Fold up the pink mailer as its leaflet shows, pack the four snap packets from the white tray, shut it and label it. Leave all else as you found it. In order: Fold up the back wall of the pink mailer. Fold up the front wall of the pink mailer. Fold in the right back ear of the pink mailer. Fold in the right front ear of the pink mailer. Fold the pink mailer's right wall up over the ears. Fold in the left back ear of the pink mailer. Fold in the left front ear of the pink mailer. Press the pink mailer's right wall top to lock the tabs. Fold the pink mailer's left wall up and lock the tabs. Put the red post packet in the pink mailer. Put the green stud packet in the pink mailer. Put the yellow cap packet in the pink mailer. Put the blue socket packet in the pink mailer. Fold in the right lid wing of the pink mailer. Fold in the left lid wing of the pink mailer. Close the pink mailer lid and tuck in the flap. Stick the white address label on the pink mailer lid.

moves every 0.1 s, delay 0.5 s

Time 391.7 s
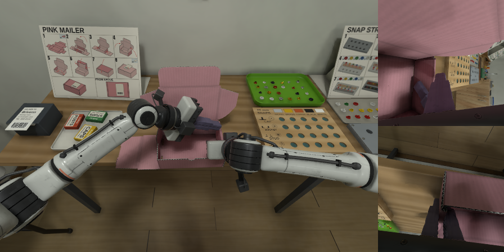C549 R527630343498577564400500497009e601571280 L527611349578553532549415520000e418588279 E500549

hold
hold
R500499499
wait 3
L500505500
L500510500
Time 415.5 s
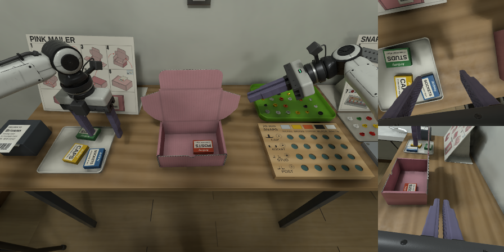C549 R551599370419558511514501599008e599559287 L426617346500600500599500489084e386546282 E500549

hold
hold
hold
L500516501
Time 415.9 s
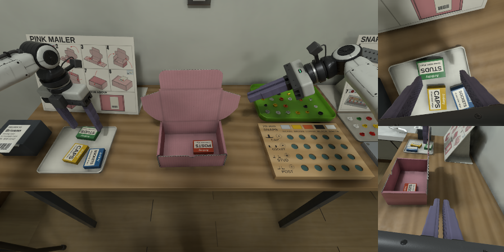C549 R551599370419558511514501599008e599559287 L406622357501600499599499485084e390548285 E500549

L501531501e506510502
L501530500
L500519500500501500474
L500509499
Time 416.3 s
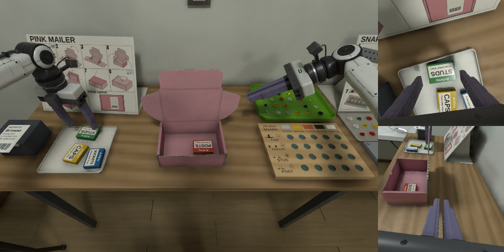C549 R551599370419558511514501599008e599559287 L403623359500600500599500484084e390548285 E500549

L500503500
hold
hold
hold
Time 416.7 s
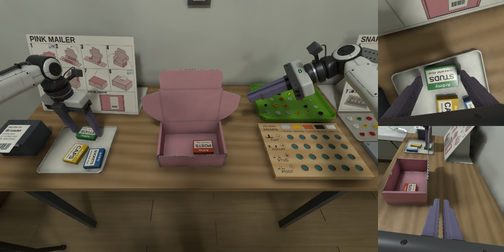C549 R551599370419558511514501599008e599559287 L403633359500600500599500484084e393552286 E500549

hold
hold
L500485500
L503470498500499500500
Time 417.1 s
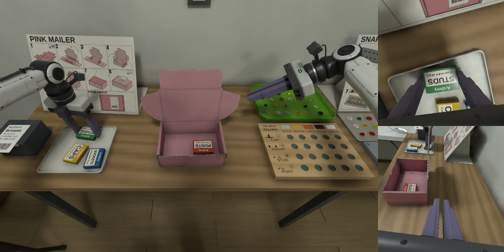C549 R551599370419558511514501599008e599559287 L403635359500600500599500483071e393552286 E500549

L517462491500498500500
L534465481500497500500
L546472475500496500500e490489494
L552481471499495500500e495491497
L555485470498495499500
L556486471499495499500
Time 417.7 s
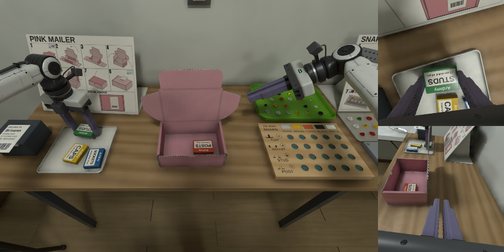C549 R551599370419558511514501599008e599559287 L404626358500600500599500485071e389548284 E500549

L558488476499495499500
L560492483499496499500
L563496493
L564500501499499500500e540501526
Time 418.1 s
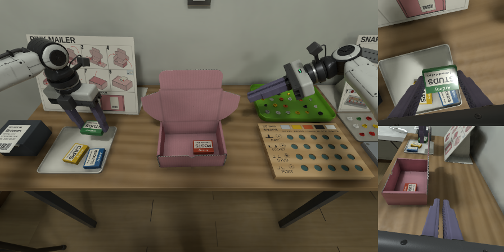C549 R551599370419558511514501599008e598559288 L425615347499600501600501491071e386545282 E500549

L563501505500498500500e546499526
L563502506e550501523
L563502506e552501519
L563501506501499499500
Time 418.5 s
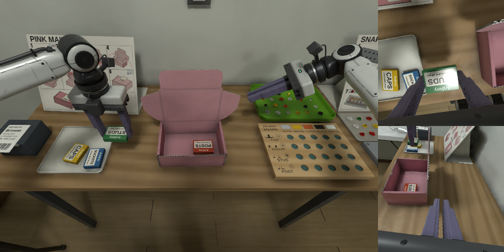C549 R551599370419558511514501599008e599559288 L450610338500600500600500497071e396546290 E500549

L563501506
L561502506501499499500
L550502505
L537503504501499499500
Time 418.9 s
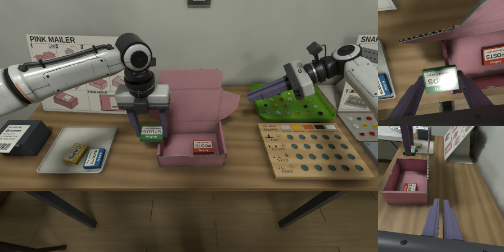C549 R551599370419558511514501599008e599559287 L478611340499600499600501499071e418546300 E500549

L520515503
L506529501
L500535501500500500500e502514496
L500533500e505512497
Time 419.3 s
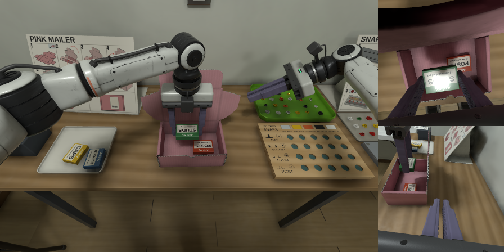C549 R551599370419558511514501599008e599559287 L505612342499600499600501501071e443546303 E500549

L500525500
L499517500
L499509501
L500504500500500500514
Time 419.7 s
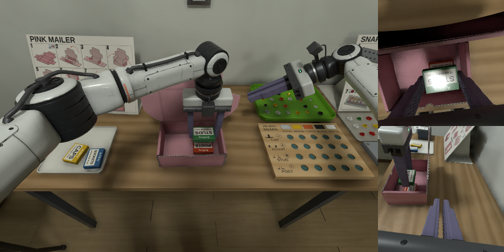C549 R551599370419558511514501599008e599559287 L512620343500600500600500502071e449550301 E500549

L500501500500500500508
hold
hold
hold
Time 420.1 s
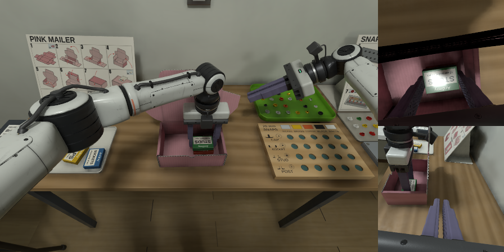C549 R551599370419558511514501599008e599559287 L512630343500600500600500502071e451554300 E500549

hold
hold
hold
L500484500
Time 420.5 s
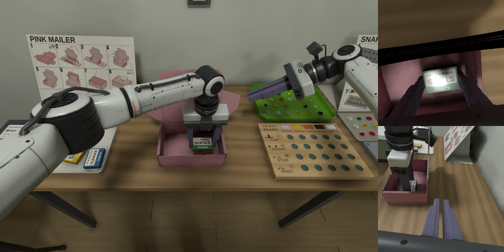C549 R551599370419558511514501599008e599559287 L512631343500600500600500502085e451554300 E500549

L499468500
L490457500500497500500
L477455498500494500505
L459470496500489500500e453486503
L443490494499484500500e442495498
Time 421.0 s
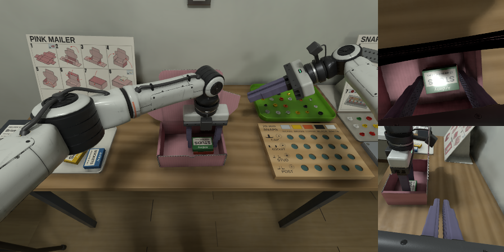C549 R551599370419558511514501599008e599559287 L512628343500600500600500502079e450553300 E500549

L436501493499482500500
L435503493499482500500
L435502493499482500500
L434502493499482500500
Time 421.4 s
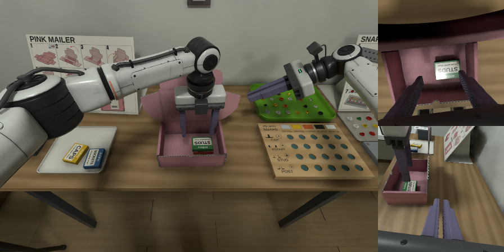C549 R551599370419557511514501599008e598559288 L502611342500600501599500511079e437546303 E500549

L434502493499482501500e452498476
L435502494499482501500e456495474
L436504495499480500500
L437508496499477500500
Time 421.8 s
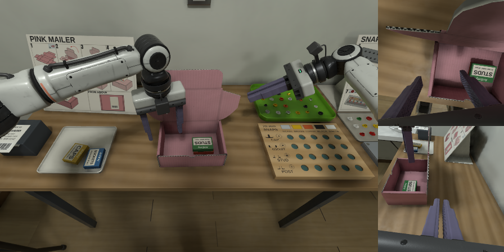C549 R551599370419557511514501599008e599559287 L474611339501600501593499537084e411547297 E500549

L437512497499475501500
L437514499499473501500
L437515499500472500500
L439515499500473500500e481496476
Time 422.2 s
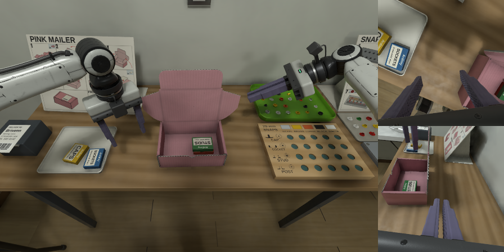C549 R551599370419558511514501599008e598559287 L445613337501600501578499562084e390547285 E500549

L449512499500478501500e487496482
L463508500500484501500
L480505500500491501500
hold
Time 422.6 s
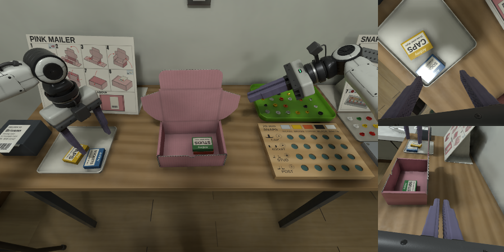C549 R551599370419558511514501599008e599559287 L417618336501600500547500588084e378548272 E500549

hold
hold
hold
L500516501
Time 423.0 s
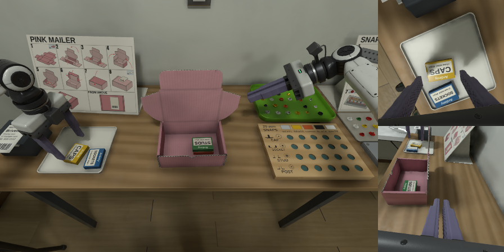C549 R551599370419558511514501599008e599559287 L401623336500600499523500597084e374547267 E500549

L501531501
L501531500
L500520500501500500474
L500509500
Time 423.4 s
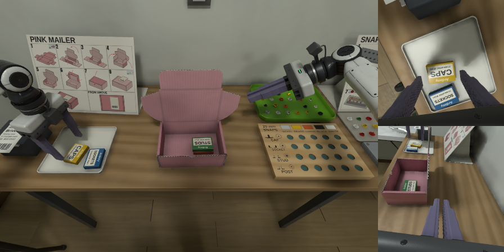C549 R551599370419558511514501599008e599559287 L401623336500600500523500597084e374547267 E500549

hold
hold
hold
hold
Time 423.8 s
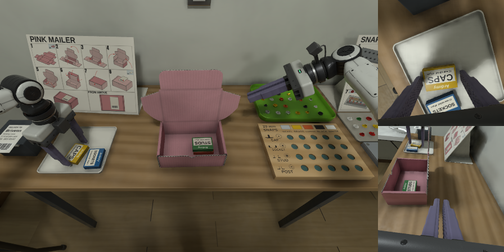C549 R551599370419558511514501599008e598559287 L401634337500600500523500597084e375551268 E500549

L500485500
L502471500500501500500
L513466500500508500500
L526468500499516500500
L537475501499524500500e508491515
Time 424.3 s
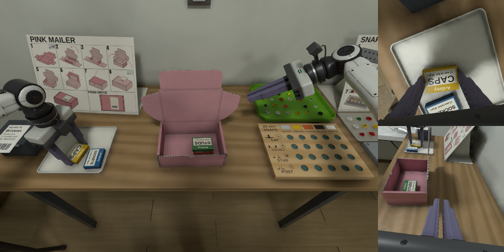C549 R551599370419558511514501599008e599559287 L401635337500600500523500597071e375552267 E500549

L543483501499530500500
L546487500500532500500
L548487500500532499500
L549487501500532499500
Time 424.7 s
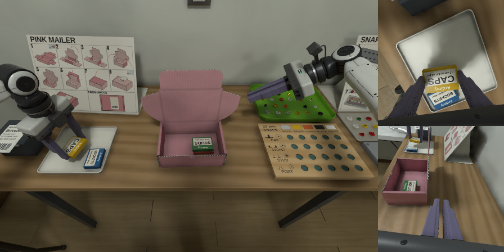C549 R551599370419558511514501599008e599559288 L406621337500600501535500594071e375548268 E500549

L549489501500532500500
L552492502500527500500
L555494503500520500500e532499527
L558497504500513500500e538499528
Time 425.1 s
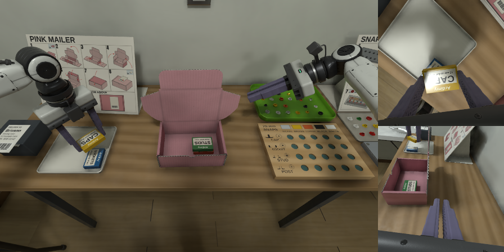C549 R551599370419558511514501599008e599559287 L426614337500600500574500567071e381546277 E500549

L559500505500509499500e541501526
L560502506500508499500e545501524
L560502506500508499500
L561501506501509500500
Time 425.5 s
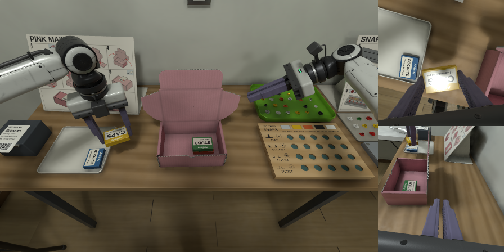C549 R551599370419558511514501599008e599559287 L449611337500600500595500532071e393546288 E500549

L561501506501509500500
L560502506501508499500
L558502506501508499500
L549501505501506499500e548495502
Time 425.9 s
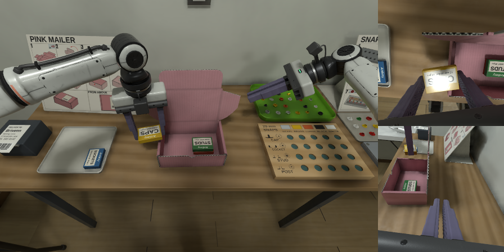C549 R551599370419558511514501599008e599559287 L476611339500600499598500519071e413547298 E500549

L536504505501505500500
L519522503
L506539501
L499535501501500499500
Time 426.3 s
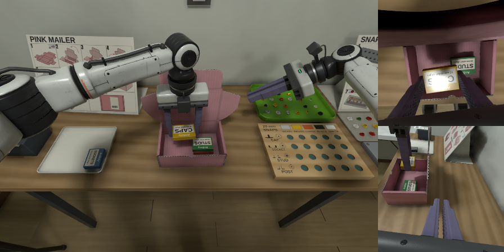C549 R551599370419558511514501599008e599559287 L502612342500600499600500506071e438547303 E500549

L499521501
L499509500
L500504500500500500514
L500502500500500500508
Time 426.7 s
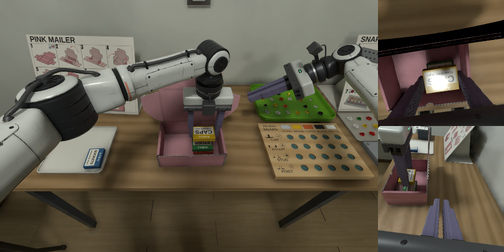C549 R551599370419558511514501599008e599559287 L512621343499600499600501502071e450550301 E500549

hold
hold
hold
hold
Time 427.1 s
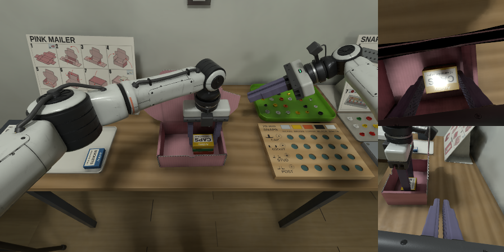C549 R551599370419558511514501599008e599559287 L512627343500600500600500502071e450553301 E500549

hold
hold
L500485500
L497471500
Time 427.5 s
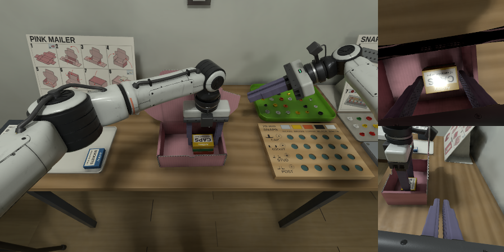C549 R551599370419558511514501599008e599559287 L512627343500600500600500502079e450553301 E500549

L484464499e479481506
L469466497500500500485e463483505
L453479496499499500500e450490501
L443494494
L439501494
L438502494
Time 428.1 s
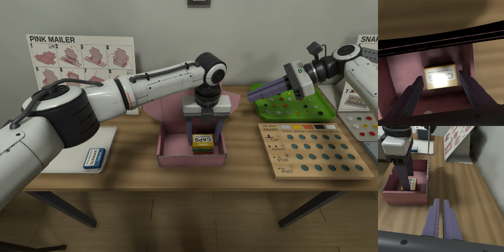C549 R551599370419558511514501599008e598559287 L511619343500600500600500501079e445548302 E500549

L438502494
L439502493499499501500
L439501493e454496477
L439502494e456495474
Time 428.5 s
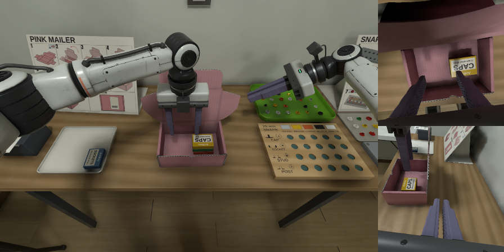C549 R551599370419558511514501599008e599559287 L490611341501600501600499502064e422546301 E500549

L440505493500499500500e460497472
L442511491
L443516490
L446520489499499501500
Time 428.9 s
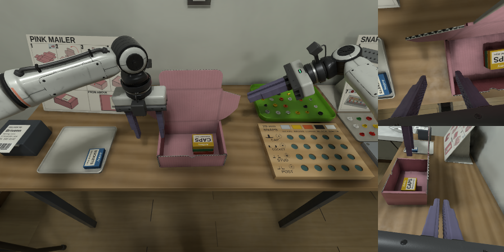C549 R551599370419558511514501599008e599559287 L463612338500600500600500503064e400547292 E500549

L456518491
L467514493500499500500
L482507496
L494502499
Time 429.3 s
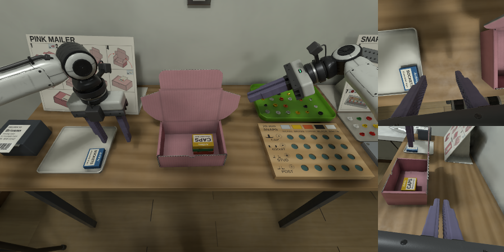C549 R551599370419558511514501599008e599559287 L437615335501600501600499504064e383546278 E500549

hold
hold
L500513499
L500525499500501501500
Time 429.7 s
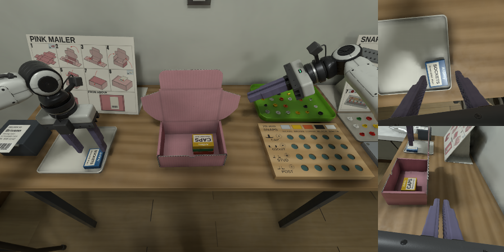C549 R551599370419558511514501599008e599559287 L419622332501600500600499505064e376547270 E500549

L500526499
L501518500500500500474
L500509500
hold
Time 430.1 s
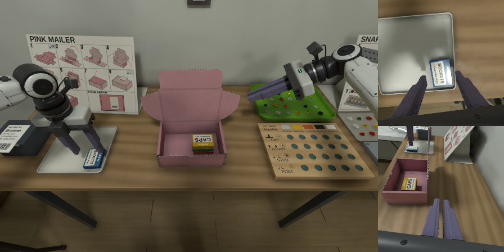C549 R551599370419558511514501599008e599559287 L418623332500600500600500505064e376548270 E500549

hold
hold
hold
hold
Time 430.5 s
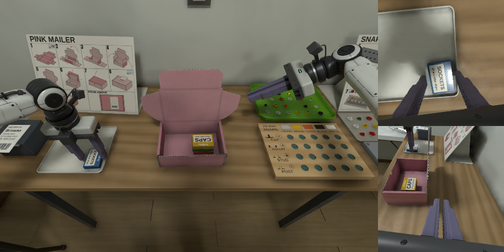C549 R551599370419558511514501599008e599559287 L419633331500600500600500505064e377551270 E500549

hold
L501485500e498491500
L505469501
L521460505500501500500
L539460509
L552465512499501500500
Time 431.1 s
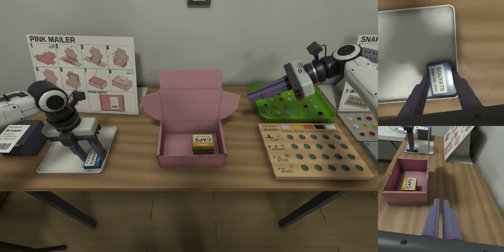C549 R551599370419558511514501599008e599559287 L418633331500600500600500505051e377551270 E500549

L558472512500501500500
L562483510500501500500e538496535
L564492510e543496534
L565498509
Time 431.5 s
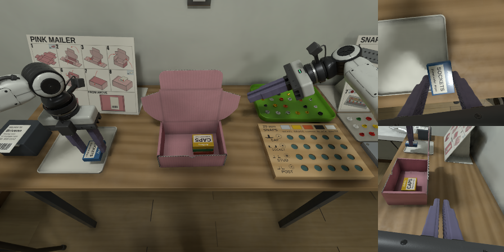C548 R551599370419558511514501599008e599559288 L428618333500600500600500504051e380547275 E500549

L565501508
L565502509501501499500
L563502508
L553502507e545498512
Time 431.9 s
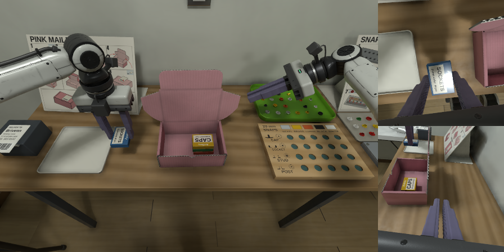C549 R551599370419558511514501599008e599559287 L454609338499600499600501503051e397545291 E500549

L539505505
L518520503
L500536501
L493544501
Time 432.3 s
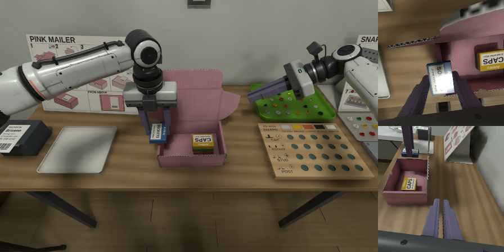C549 R551599370419558511514501599008e599559287 L483610341499600499600501502051e420546300 E500549

L492542500
L495531499
L498518500
L500509500
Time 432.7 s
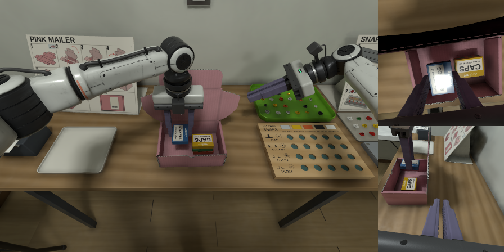C549 R551599370419558511514501599008e598559287 L492618342500600500600500502051e429549302 E500549

L500504500500500500514
L500501500500500500508
hold
hold
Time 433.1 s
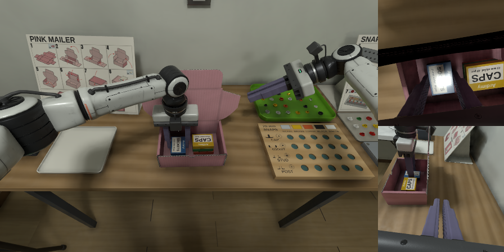C549 R551599370419558511514501599008e599559287 L490632342500600500600500502051e429556300 E500549

hold
hold
hold
hold
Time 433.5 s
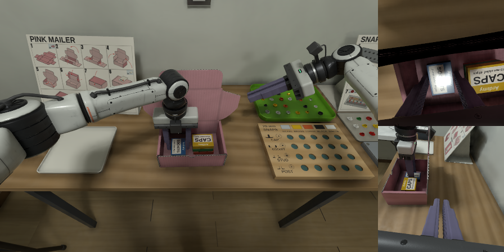C549 R551599370419558511514501599008e599559287 L490633342500600500600500502059e429557300 E500549

L500485500e498490503
L499468500e495482504
L495453499e490477504
L487450497500500500477e484478502
L470473493e470488496
L458502490499500500475e460500489
L469523492
